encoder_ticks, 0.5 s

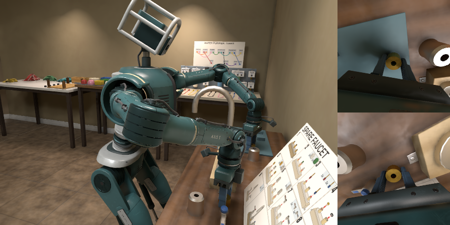R joints 98 57 -114 115 86 -73 -108, 402 -250 13, 0 -1 -100, 24 97 -1, 40. L joints 106 38 -124 94 101 -65 26, 491 211 22, 1 0 -100, -41 -91 -1, 39. Torso joints 358. Base. Camera 410 -904 458, -28 92 -26, 95 30 3
3164,2701,753,3362,3032,1216,816,40,3250,2483,636,3122,3194,1307,2348,39,358,0,0,2048

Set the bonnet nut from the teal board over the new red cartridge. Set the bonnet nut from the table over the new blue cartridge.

3178,2707,763,3369,3045,1200,786,0,3265,2488,643,3127,3203,1291,2368,26,359,0,0,2048
